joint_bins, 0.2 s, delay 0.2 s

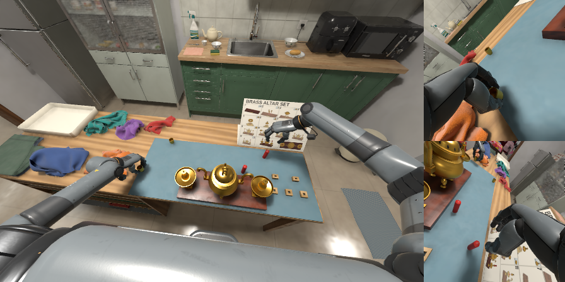R joints 44 57 -50 78 104 -60 -62, 608 -263 187, 0 0 -100, 27 96 0, 37, tips 17 20 123, 26 74 124, 6 74 125, -13 41 67. L joints -18 60 -16 100 59 -29 -8, 429 439 61, -1 0 -100, -96 29 1, 23, tips 17 -25 124, 25 -65 124, 6 -64 125, -14 -43 57. Torso joints 805. Base. Camera 124 9 771, 60 7 -80, 11 -99 0

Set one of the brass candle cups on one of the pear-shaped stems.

128 128 128 128 128 128 128 99 128 128 128 128 128 128 128 128 128 128 128 128 124 147 131 145 152 126 109 21 128 128 128 128 128 128 128 128 128 128 128 128 128 128 128 128
